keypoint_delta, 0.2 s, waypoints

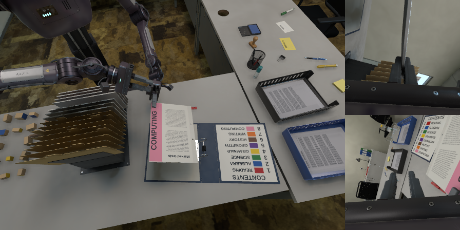R -120 517 396, 92 37 -11, -39 82 -43, 22. L -130 695 408, 1 -9 -100, 28 -96 9, 4. Base. Camera 1616, -5 89 46, 100 5 0

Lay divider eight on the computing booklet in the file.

R500500500 L493530473485519497490511501 B500500500
